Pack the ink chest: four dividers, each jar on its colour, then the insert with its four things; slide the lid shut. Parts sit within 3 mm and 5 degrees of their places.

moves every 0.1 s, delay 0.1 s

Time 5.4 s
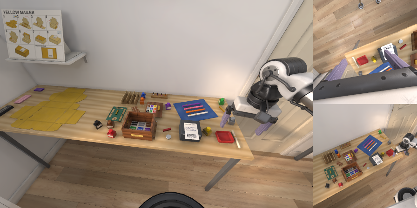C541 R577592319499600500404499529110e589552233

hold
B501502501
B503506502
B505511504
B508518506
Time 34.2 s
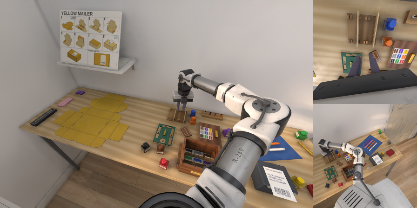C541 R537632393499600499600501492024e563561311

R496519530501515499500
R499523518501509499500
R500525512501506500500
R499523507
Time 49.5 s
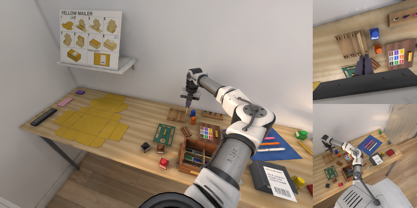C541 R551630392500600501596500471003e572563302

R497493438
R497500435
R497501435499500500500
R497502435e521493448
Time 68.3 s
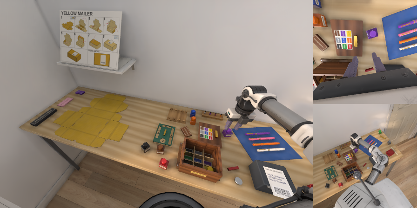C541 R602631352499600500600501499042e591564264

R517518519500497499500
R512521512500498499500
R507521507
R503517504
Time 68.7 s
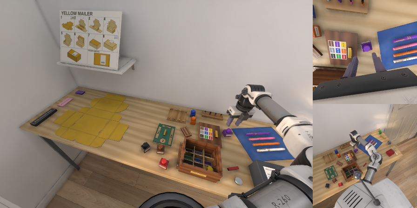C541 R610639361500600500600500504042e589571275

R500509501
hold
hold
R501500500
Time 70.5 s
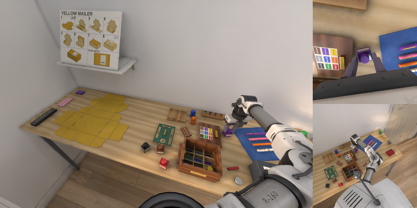C541 R612653362500600500600500505042e589578277

R500500500500500500462
hold
hold
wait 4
R500494500
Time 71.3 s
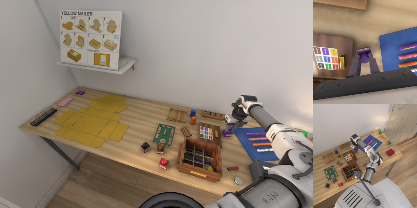C541 R612653362500600500600500505023e589578277

R500487500
R500473500
R499461500
R497449498
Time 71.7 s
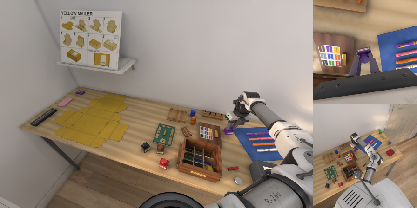C541 R612645362500600500600500505023e589575277

R494445494500501500500
R486450485500503500500
R476462475500505500500
R466477465500507500500
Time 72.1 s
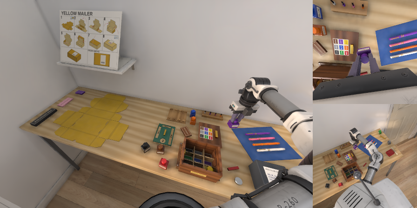C541 R606624356501600500600499501023e589561268

R459489459500509501500
R456497456500510501500
R456500455500510501500e502491457
R455501455499509501500
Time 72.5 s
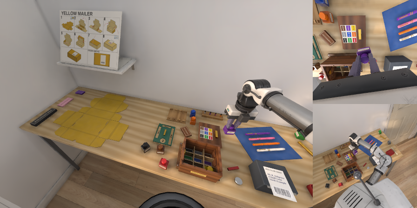C541 R589621339501600501599499488023e591555250

R455501455499509501500
R458502458500509501500
R462503461500509501500
R469506468500507501500
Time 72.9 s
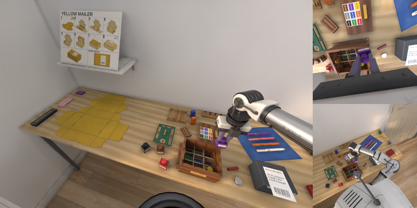C541 R572621322501600500597499476023e589551235

R476508477500505501500
R484510486
R491511492500502500500
R496507496
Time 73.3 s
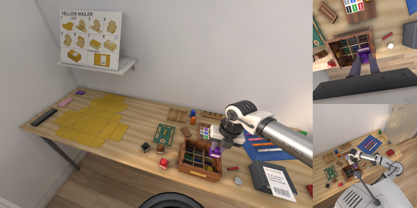C541 R564625315501600500596499471023e588551230

hold
R500500500
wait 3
R501506500499499501500
R501513500
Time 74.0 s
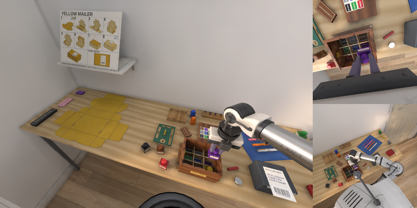C541 R564626315501600500596499471023e589552231

R501523500
R500530500
R500531500
R500528500
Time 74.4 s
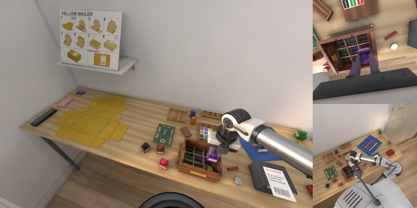C541 R565636315500600499596500472023e590557233

R500524500
R500522500
R500520500
R500518499
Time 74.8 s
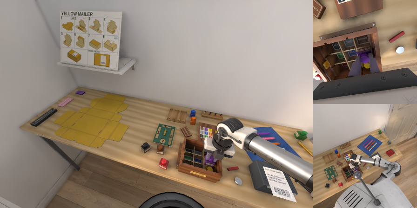C541 R565646315500600499596500472023e592562234

R500514500
R500509500
hold
hold
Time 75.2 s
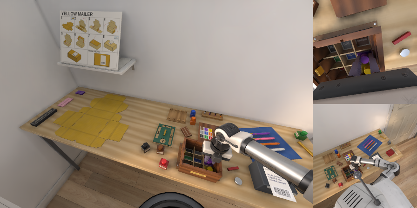C541 R565651315500600500596500471023e592564235

R500502500500500500510
R500502500500500500504
hold
hold
R500500500
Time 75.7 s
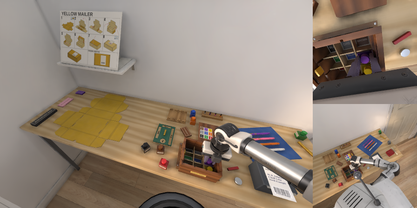C541 R565652315500600500596500471027e592564235

hold
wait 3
R500494500
R500486500
R500474500
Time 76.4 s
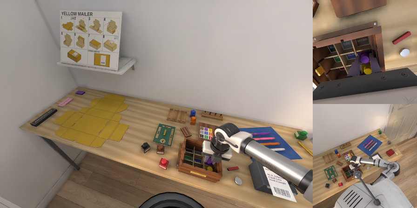C541 R565649315500600500596500471027e592562235

R500465501
R500464504500498500500
R500470511500494500515
R500478528500486500500
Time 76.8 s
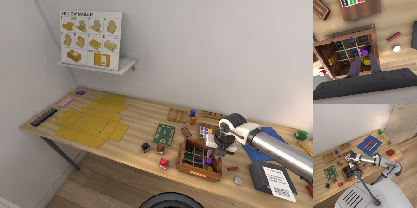C541 R565636317500600500597500475027e590555234

R500485544500479500500
R499492556500474500500
R500497561500471500500e501514558
R500499564500469500500e497515560
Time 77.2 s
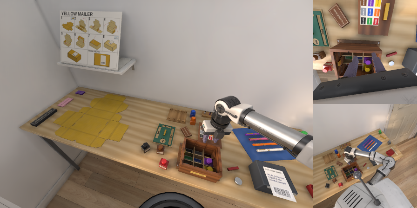C541 R565631338500600500600500509042e591558254

R500500564500468500500e493515559
R500500564500468500500
R500500564500469500500
R501500565501469499500
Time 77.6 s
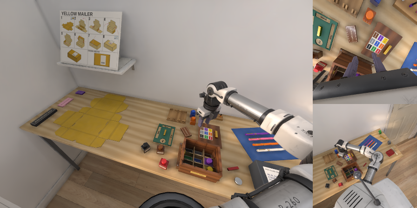C541 R565631364499600499586501552042e587563278

R501501565501469499500
R501502563501469499500
R500503560501471499500
R501508550501475499500
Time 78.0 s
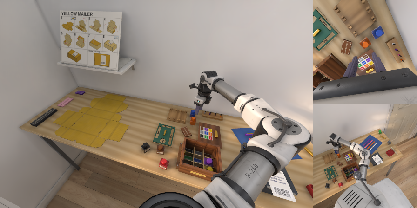C541 R565631387499600500560501580042e578567295

R501513539501481499500
R502518527501487499500
R501520519500491499500
R501520510500495500500
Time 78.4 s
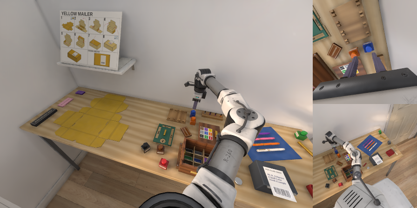C541 R565637401500600500538500592042e566573311

R501517504
R502510501
hold
hold
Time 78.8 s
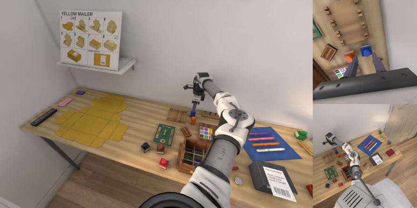C541 R565643403500600500536500593042e563577314

hold
R501503500500499500500
R502508501
R502514502500498500500
R503518503500498500500
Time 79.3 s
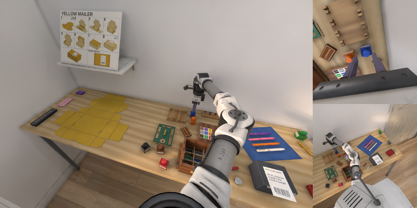C541 R566645404500600500535500594042e563578314

R502518502
R501516501
R500512500
R500509500
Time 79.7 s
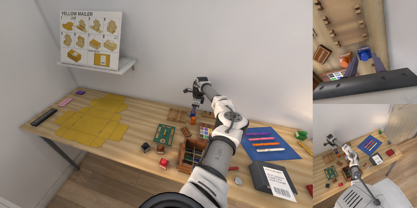C541 R567651404500600500533500594042e561581315

hold
hold
hold
R500500500500500500460
R500500500500500500460
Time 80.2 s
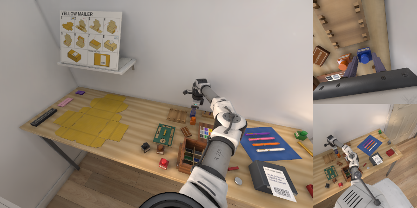C541 R567653404500600500533500594042e561583315

R500500500500500500460
hold
hold
R500500500500500500471
hold
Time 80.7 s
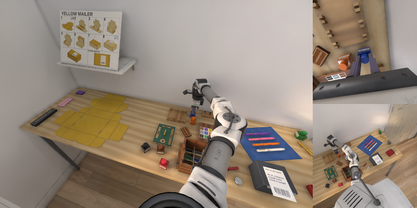C541 R567653404500600500533500594023e561583315

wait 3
R500493500
R500484500
R500468500
R500455498
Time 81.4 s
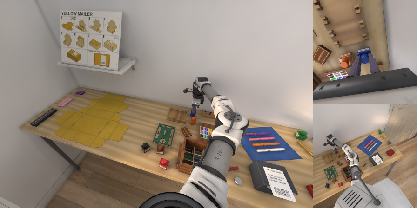C541 R567647404500600500533500594023e562579315

R499446495500502500500
R498444488500506500500
R496453475500513500500
R495466461500520500500
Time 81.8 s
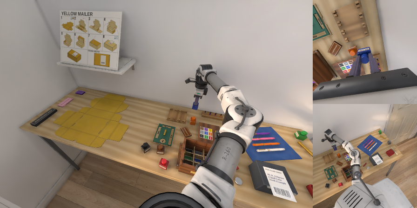C541 R566626399500600500541500591023e567567309

R493482447500527501500
R491493439500531501500
R490499435499533501500
R490501435499534501500
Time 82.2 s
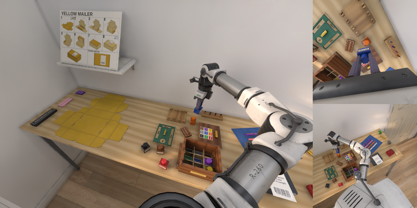C541 R563621379500600501570499571023e578561294

R490501435499534501500
R490501435500533500500
R490500435500533500500
R490501435500534501500
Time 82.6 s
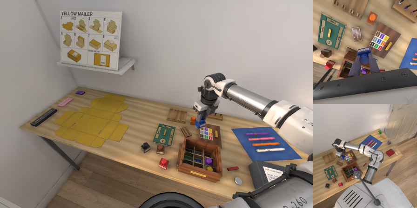C541 R558621350501600501596499526023e588553266

R490501437499533501500
R490502441499531501500e504498449
R492505451499526500500e506511456
R494508462500520501500
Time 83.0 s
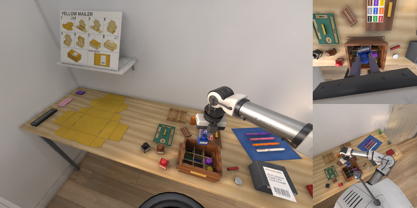C541 R554621326501600500599499484023e590552245

R496511476500513501500
R497511486500507500500
R499508494500503500500
R500503498
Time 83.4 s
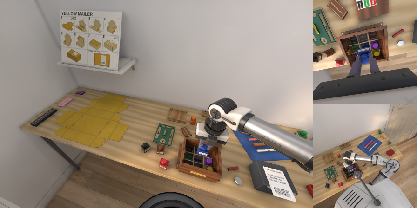C541 R553625319501600500596499471023e590553239

hold
hold
R501506500
R501513500499500501500
R500523500
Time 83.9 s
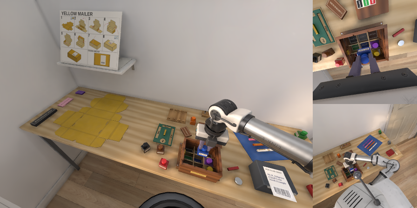C541 R553627319500600500596500471023e591555239

R500529501
R500531500
R500528500
R500525500
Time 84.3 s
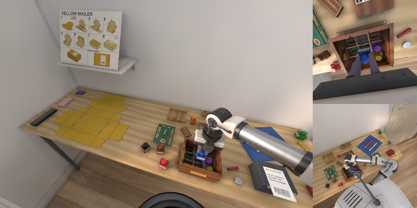C541 R553639319499600499596500471023e592560241

R499522500
R499520500
R500518500
R500514500
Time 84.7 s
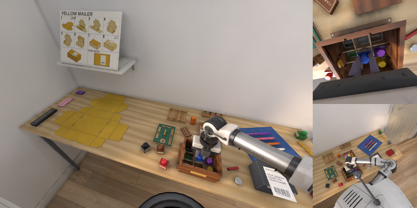C541 R553648319499600499596500471023e593565243

R500509500
hold
hold
R500500500
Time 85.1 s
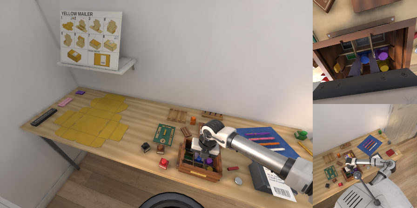C541 R553651319499600499596500471023e593566244

hold
hold
hold
R500500500500500500510
R500500500500500500504
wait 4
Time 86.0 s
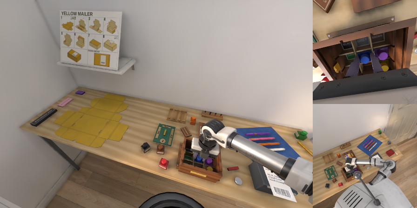C541 R553651319499600499596500471027e593566244

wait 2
R500495500
R501488500
R501475500
R499465500
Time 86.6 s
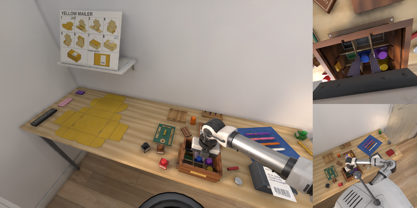C541 R553647319499600499596500471027e593563243

R493462502500499500500
R484467506500498500515
R468478513500496500500
R454488519500495500500
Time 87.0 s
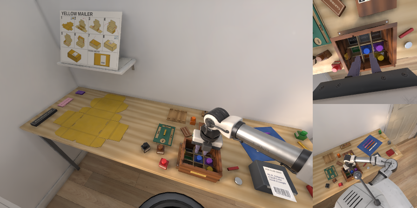C541 R550634320500600499596500472027e591557243

R444495521500494500500
R441498521500493500500
R439501518501493500500
R441503515501494500500
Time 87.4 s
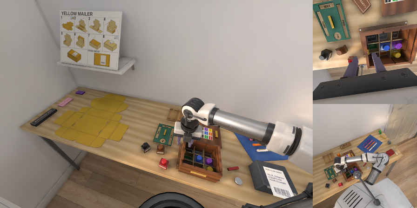C541 R526631329500600499598500482042e587554271

R450507510500495500500
R462512508500496500500
R475518505501497501500
R484522503501498501500
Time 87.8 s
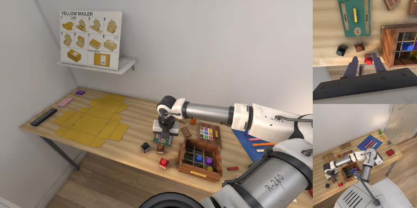C541 R507635333501600499599499488042e580555288

R492521501
R497516501
R500509501500500500500
hold
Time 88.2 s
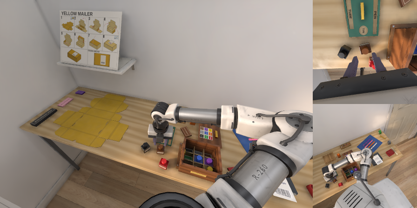C541 R504642334500600500599500490042e579559292

R500500500
hold
R500501500
R501506501
R502512502
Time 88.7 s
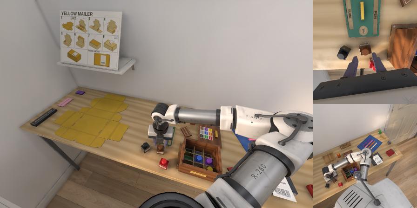C541 R504644334500600500599500490042e579559292

R502518502e502515503
R502521502e501515504
R501518501
R500512500
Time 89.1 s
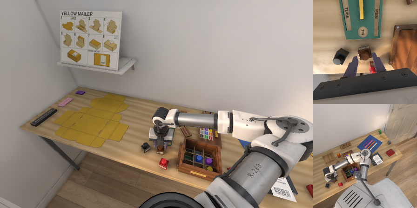C541 R505651335500600500599500490042e579564293

R500506500
hold
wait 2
R500500500500500500460
R500500500499500500460
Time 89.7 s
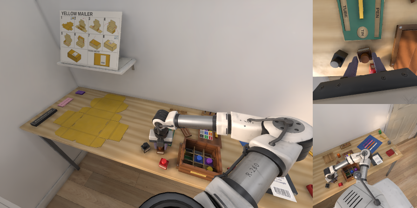C541 R505653335500600500599500490042e579565294

R500500500499500500460
R500500500500500500500
R500500500500500500471
hold
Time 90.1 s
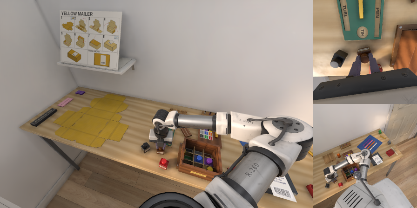C541 R505653335500600499599500490023e579565294

hold
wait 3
R500493500
R500484500
R500469500
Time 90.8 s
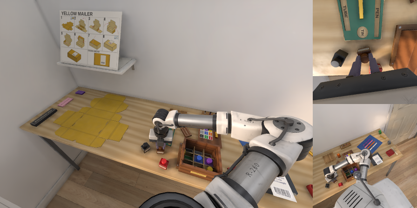C541 R505650335500600499599500490023e579563293

R501457500
R506446499
R514443498500501500500
R531453495500503500500
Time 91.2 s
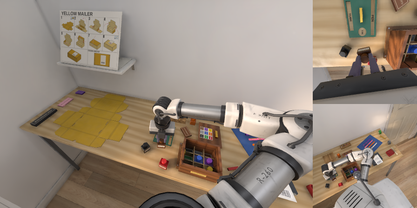C541 R507633335500600499599500490023e580556289

R546468493499504500500e518491452
R559484492499505500500e520502446
R564494491500506500500
R567499490500506499500
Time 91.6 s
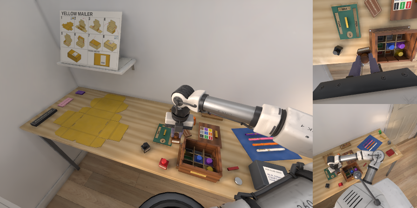C541 R526621332500600499599500484023e586551270

R567500490500506499500
R565501491500506499500
R560502492500505499500
R549505493500504499500
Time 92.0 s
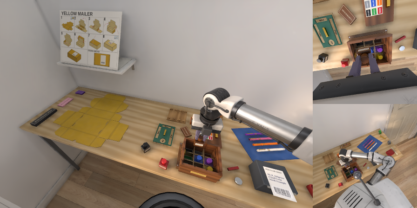C541 R556621327500600499597500475023e590554246

R537508494500503500500
R524510497500502500500
R514510498
R506507499500501499500
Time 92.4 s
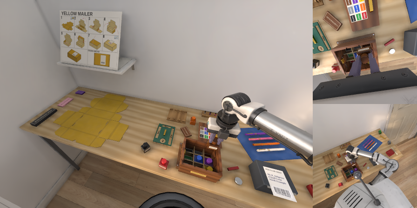C541 R567624325500600499596500472023e591556241

hold
hold
hold
R500506500500500501500
R500513500
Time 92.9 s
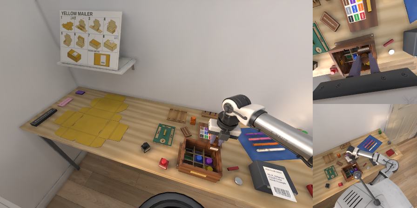C541 R568626325501600499596499471023e591557240

R500523500
R500529500
R500531500
R500528500
